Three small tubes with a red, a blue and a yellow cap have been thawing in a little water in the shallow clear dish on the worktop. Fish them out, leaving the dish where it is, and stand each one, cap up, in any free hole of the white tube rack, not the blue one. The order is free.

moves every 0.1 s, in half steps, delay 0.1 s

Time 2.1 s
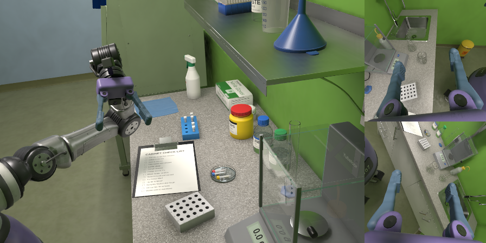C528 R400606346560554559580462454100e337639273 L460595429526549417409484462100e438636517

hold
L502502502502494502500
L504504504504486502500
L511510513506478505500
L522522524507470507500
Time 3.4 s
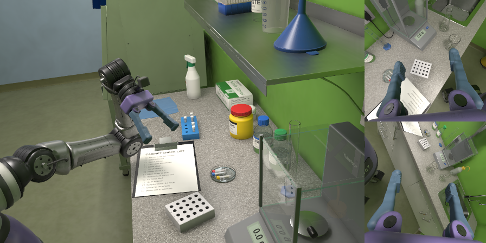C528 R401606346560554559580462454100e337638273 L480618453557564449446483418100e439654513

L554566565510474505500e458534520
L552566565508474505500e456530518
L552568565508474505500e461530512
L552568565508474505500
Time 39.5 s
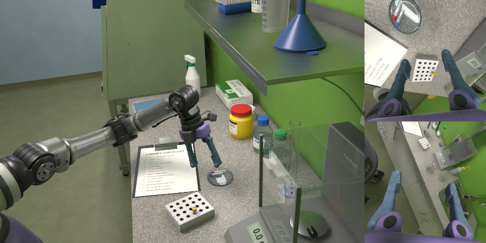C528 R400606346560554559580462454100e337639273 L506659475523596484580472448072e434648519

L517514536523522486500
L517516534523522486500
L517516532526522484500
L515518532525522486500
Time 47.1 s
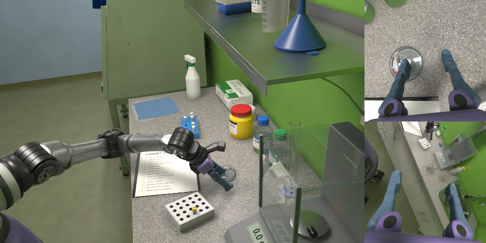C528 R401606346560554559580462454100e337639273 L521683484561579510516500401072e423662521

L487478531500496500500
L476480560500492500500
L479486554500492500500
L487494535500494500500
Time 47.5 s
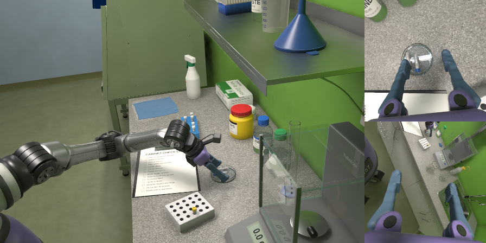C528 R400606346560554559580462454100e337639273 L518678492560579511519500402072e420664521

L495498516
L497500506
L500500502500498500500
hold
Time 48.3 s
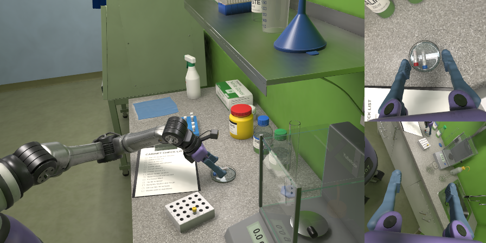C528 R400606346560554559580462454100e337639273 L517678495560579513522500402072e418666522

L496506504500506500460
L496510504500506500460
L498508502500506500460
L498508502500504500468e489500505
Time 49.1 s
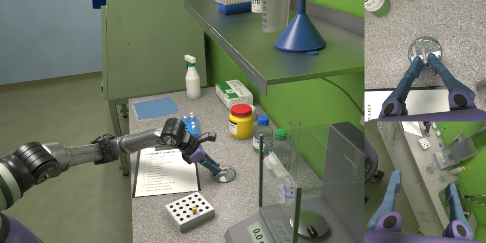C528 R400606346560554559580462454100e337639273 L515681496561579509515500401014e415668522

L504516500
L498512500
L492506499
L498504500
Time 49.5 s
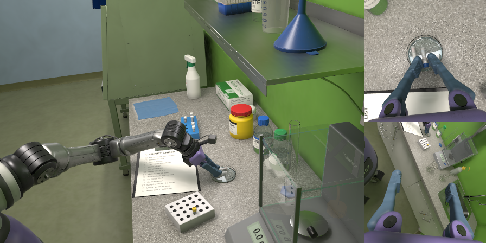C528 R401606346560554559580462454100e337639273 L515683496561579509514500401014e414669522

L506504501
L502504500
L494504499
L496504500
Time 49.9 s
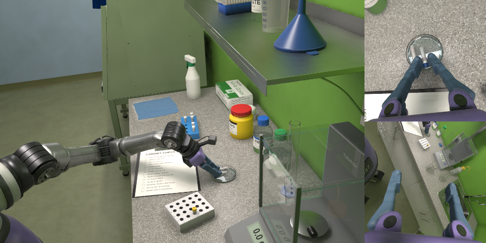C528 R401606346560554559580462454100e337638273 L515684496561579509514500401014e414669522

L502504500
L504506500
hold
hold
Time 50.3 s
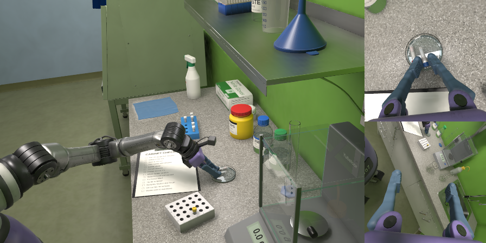C528 R400606346560554559580462454100e337638273 L515684496561579509514500401013e413670522

L504502500
L506500503
L500500500
L492500499
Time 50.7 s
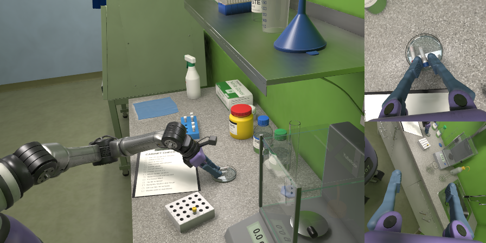C528 R400606346560554559580462454100e337639273 L516684497561579509514500401013e414669522

L494502499
L502504500
L504504500
L502504500
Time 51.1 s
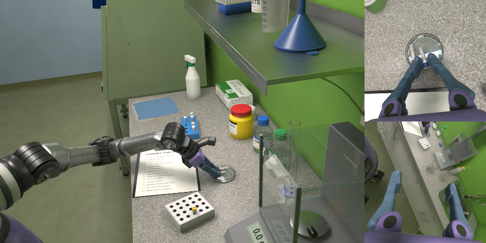C528 R400606346560554559580462454100e337638273 L515685496561579509514500401013e413670522

hold
hold
hold
hold
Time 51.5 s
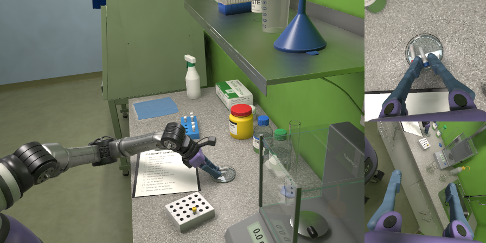C528 R400606346560554559580462454100e337638273 L515685496561579509514500401013e413670522

hold
hold
hold
hold
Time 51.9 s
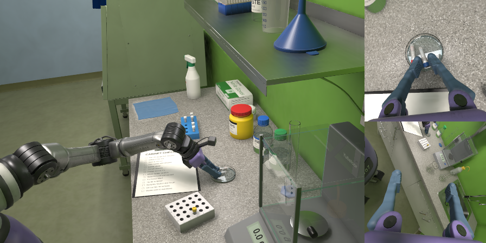C528 R400606346560554559580462454100e337639273 L515685496561579509514500401013e413670522

L500504500500500500497
hold
hold
hold
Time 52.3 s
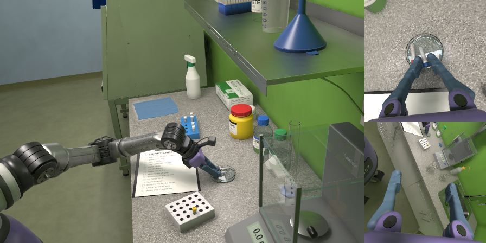C528 R400606346560554559580462454100e337638273 L515685496561579509514500401012e413670522

hold
hold
hold
hold
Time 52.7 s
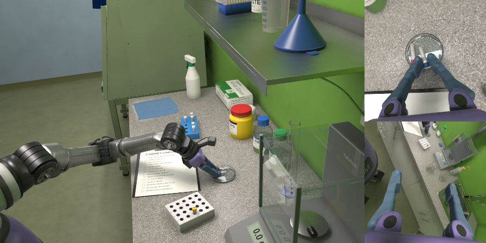C528 R400606346560554559580462454100e337639273 L515685496561579509514500401012e413670522

L500492500496494504500
L500478500489486507500
L498464496483478508500
L493458489479474510500
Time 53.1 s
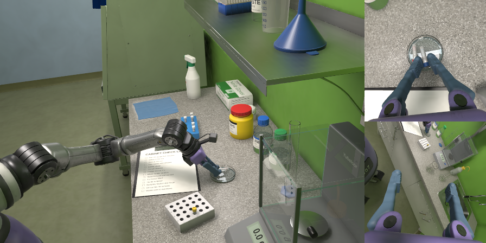C528 R401606346560554559580462454100e337639273 L515682496558581509522495402011e415669522

L492458483477474512500
L490460479477474512500
L486462475479472512500
L483464470479472512500
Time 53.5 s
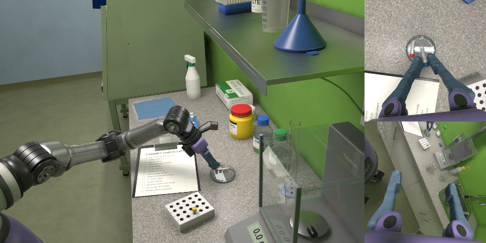C528 R401606346560554559580462454100e337638273 L513673492549587505542481411011e422665520

L483466466479474512500
L481468462479474512500
L480470460479474512500
L478472458477474510500
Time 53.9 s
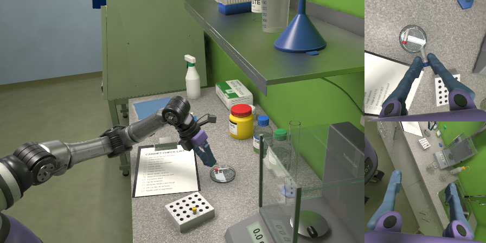C528 R401606346560554559580462454100e337638273 L509665485541591500561473426011e428659519

L478476456477474510500
L478480454477474512500
L476482454479472512500
L476484454479472512500
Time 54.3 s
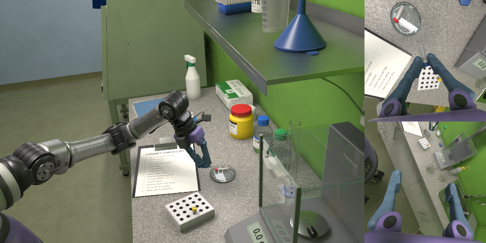C528 R400606346560554559580462454100e337638273 L504660475534594492577468445011e432655518

L476488454477474512500e508484499
L478492454477474512500e504484502
L480496454477474512500e504494498
L480498456477474512500
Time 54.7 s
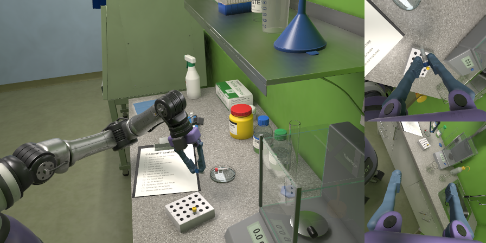C528 R400606346560554559580462454100e337639273 L499658464528594483589468468011e434651518

L480502458477472512500
L482508460477472512500
L485510462477474512500
L487514465479474512500
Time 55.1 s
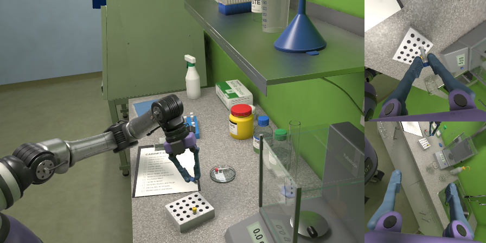C528 R400606346560554559580462454100e337638273 L495658455525593472596472492011e435653517

L489520469479474510500
L490524475479474510500
L496522482481478510500
L497520488483482508500
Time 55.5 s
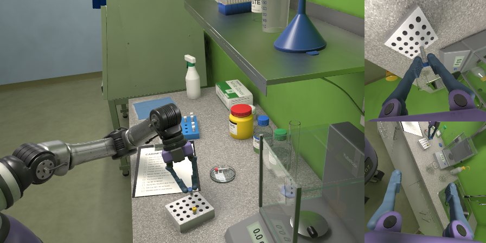C528 R400606346560554559580462454100e337638273 L492663449524590462597481515011e433659516

L499516492489486505500
L498512496494492503500
L500506498496496502500
hold
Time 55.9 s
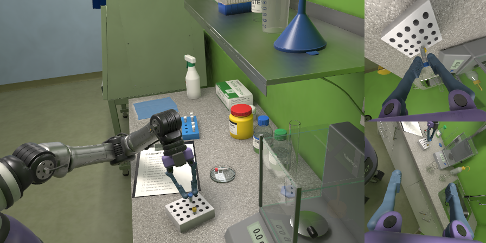C528 R400606346560554559580462454100e337638273 L492666447524587458596486525011e431665514

L500500500
hold
hold
hold
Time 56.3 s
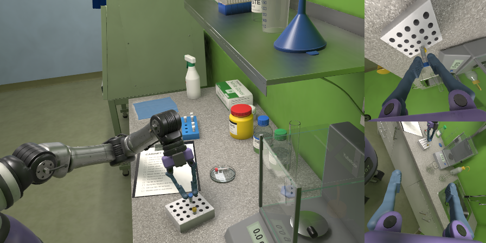C528 R400606346560554559580462454100e337638273 L492666447524587457596486526011e431665514

hold
L500510500497498506500
L498516498497494512500
L498514498497494512500
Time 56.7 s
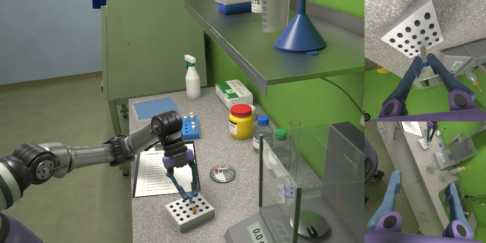C528 R400606346560554559580462454100e337638273 L492668447522587457596490527011e431666514

L500508500497498508500
L500510500
L500514500
L500512498
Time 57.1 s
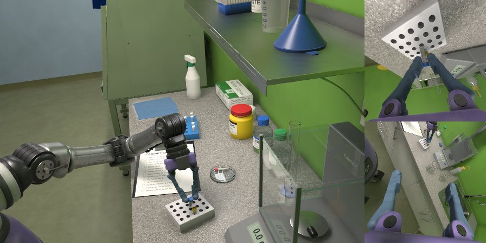C528 R400606346560554559580462454100e337638273 L492670447518588456596495529011e431666514

L500506496
L500504496
L502502496
L502502496498500500500
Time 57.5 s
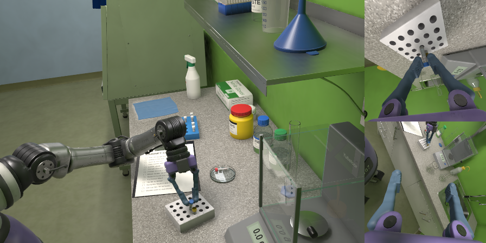C528 R400606346560554559580462454100e337638273 L492671446518588456596494529011e430667514

L500502498494500497500
L498504504486500495500
L497504508478500494500
L497506510473500491500
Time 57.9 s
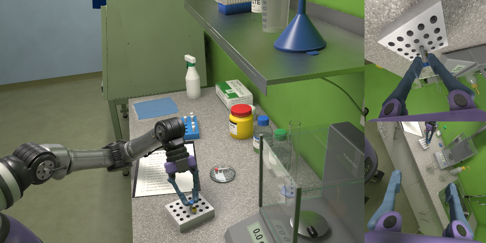C528 R400606346560554559580462454100e337638273 L492672446521584449595494529011e428671513

L497508510471500491500
L497510510477500492500
L497512508482500494500
L500514504488500495500
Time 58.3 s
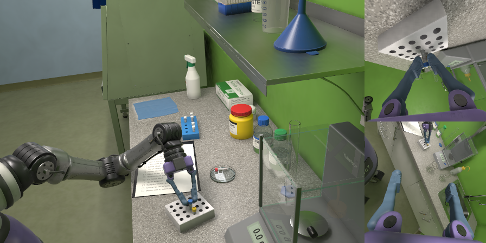C528 R400606346560554559580462454100e337638273 L492674449526571434595494530011e420683509

L500514502492498497500
hold
hold
hold
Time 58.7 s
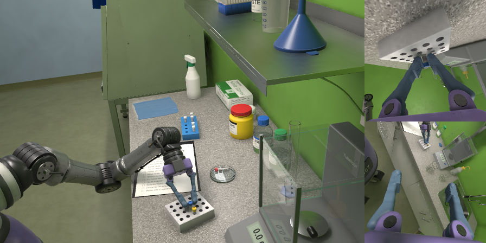C528 R400606346560554559580462454100e337638273 L491676449527567431595494531011e416688507

L500500500500502500511
hold
L500500500500500500500
hold
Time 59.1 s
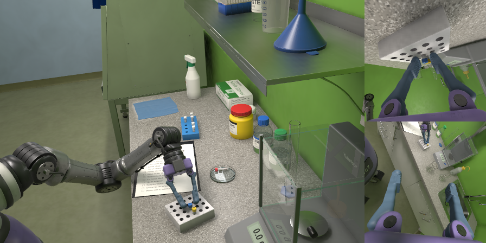C528 R400606346560554559580462454100e337638273 L491676449527567431595494531022e416687507

hold
hold
hold
hold
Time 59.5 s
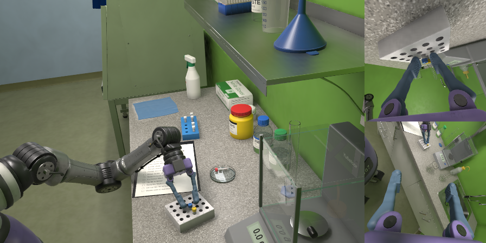C528 R400606346560554559580462454100e337638273 L491676449527567431595494531022e416687507

hold
L500490502506506497540
L501478506513512493540
L503468512519518490540
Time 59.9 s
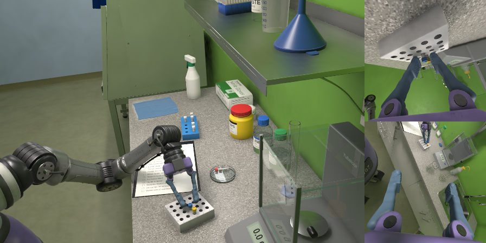C528 R401606346560554559580462454100e337638273 L491674449526569432596491528026e417686508

L504466516523520486538
L508466521523522486500
L510470525523522486500
L512474527523522486500
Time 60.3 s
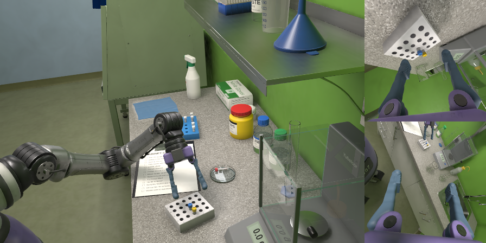C528 R400606346560554559580462454100e337638273 L493667453523577441597479510072e423677512

L513476529523522486500
L515480532523524486500
L517482534523522486500
L519486534523522486500e508456519
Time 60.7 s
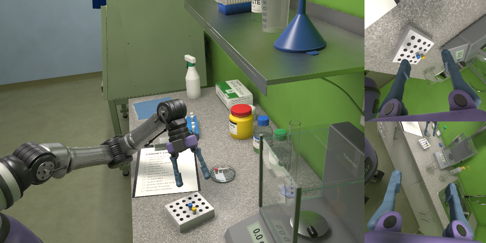C528 R400606346560554559580462454100e337638273 L496662460522585451594468488072e428667515

L519490536526522484500e502452522
L519492538526522484500
L521494538523522486500
L523498538523522486500
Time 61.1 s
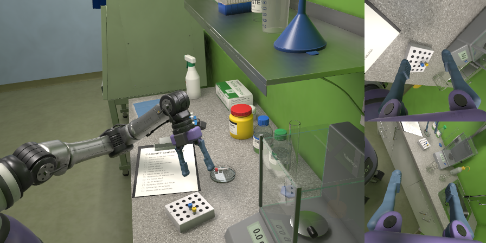C528 R400606346560554559580462454100e337638273 L500660468525590464586462466072e429658519

L523500538523522486500
L523502538523522486500
L523504538526522484500
L523506538526522484500
